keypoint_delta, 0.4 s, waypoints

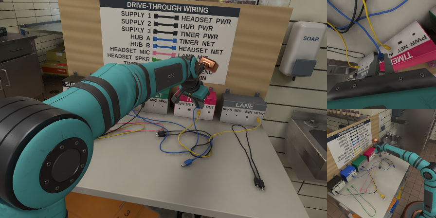R 179 383 804, 41 81 42, -72 1 69, 15. Base. Camera 490, 3 46 89, 100 -6 0

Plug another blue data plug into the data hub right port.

R353500508465501534480500507 B500500500
